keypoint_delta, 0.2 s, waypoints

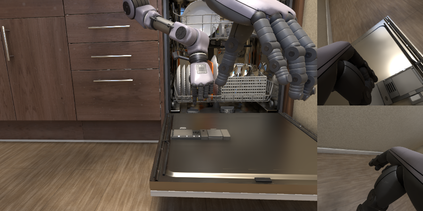R 133 57 335, 0 100 0, 66 0 -75, 96, tips 15 -12 123, 26 105 124, 5 106 125, -16 106 122, -40 102 103. L 129 212 873, 3 98 22, 0 -22 98, 0, tips 21 -44 80, 20 -46 124, 5 -43 75, -11 -40 66, -27 -38 59. Base. Camera 553, -1 25 97, 100 3 0

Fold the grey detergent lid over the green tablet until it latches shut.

R500500500 L500500499t500500501i500496501m500500500r500500501l500500500 B500500500
